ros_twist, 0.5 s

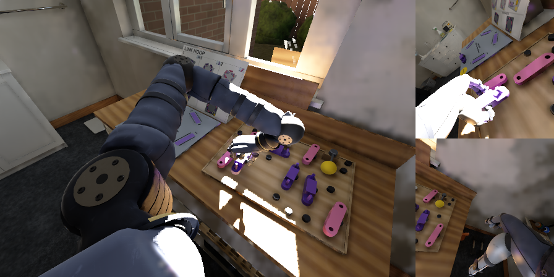R 500 -97 1061, 0 0 -100, 100 0 0, 96, tips 15 -12 123, 21 106 124, 4 106 125, -13 107 122, -28 104 102. L 425 332 805, 1 0 -100, 36 -93 0, 33, tips 15 -21 124, 23 -69 125, 6 -69 125, -10 -41 58, -21 -40 53. Head 56 43. Camera 97 68 1283, 41 60 -68, 83 -56 0

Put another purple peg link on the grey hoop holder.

right_twist: {linear: {x: 0.000, y: 0.000, z: 0.000}, angular: {x: 0.00, y: 0.00, z: 0.00}}
right_gripper: {position: 0.096}
right_thumb: {thumb_x: 0.000, thumb_y: 0.000, thumb_z: 0.000}
right_index: {index_x: 0.000, index_y: 0.000, index_z: 0.000}
right_middle: {middle_x: 0.000, middle_y: 0.000, middle_z: 0.000}
right_ring: {ring_x: 0.000, ring_y: 0.000, ring_z: 0.000}
right_little: {little_x: 0.000, little_y: 0.000, little_z: 0.000}
left_twist: {linear: {x: 0.012, y: 0.055, z: 0.035}, angular: {x: 0.03, y: 0.01, z: -0.14}}
left_gripper: {position: 0.019}
left_thumb: {thumb_x: -0.002, thumb_y: 0.001, thumb_z: 0.000}
left_index: {index_x: 0.000, index_y: 0.000, index_z: 0.000}
left_middle: {middle_x: 0.000, middle_y: 0.000, middle_z: 0.000}
left_ring: {ring_x: -0.002, ring_y: -0.003, ring_z: -0.004}
left_little: {little_x: -0.001, little_y: -0.002, little_z: -0.004}
head: {pan: 0.00, tilt: 0.00}
